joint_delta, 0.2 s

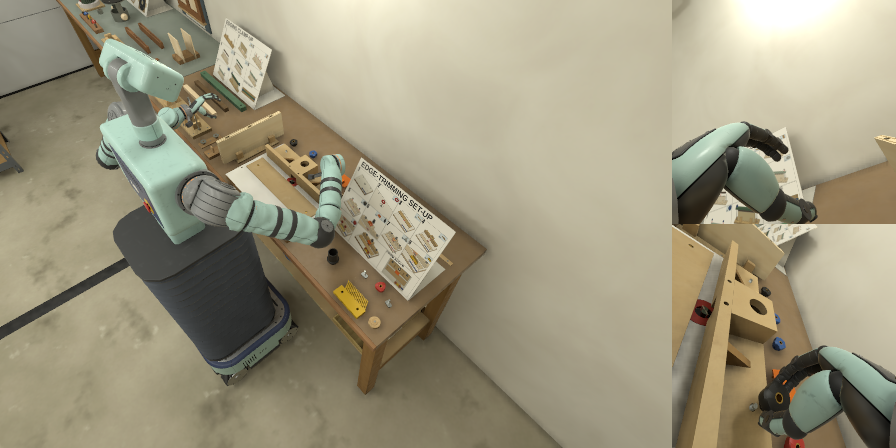R joints 44 39 -47 89 76 -64 14, 518 -115 100, 0 0 -100, 66 75 0, 30, tips 13 17 104, 20 59 105, 6 59 105. L joints -23 36 22 106 116 -16 -46, 391 492 172, 77 -20 -61, -64 -30 -71, 60, tips 12 -3 104, 18 -76 105, 4 -76 105. Torso joints 327. Base. Camera -147 -907 1182, 40 46 -80, 75 -66 0

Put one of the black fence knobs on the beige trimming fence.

R493487496477489518480486t501514497i499493498m500494498 L500500500500500500500501t500500500i500500500m500499500 B500500500
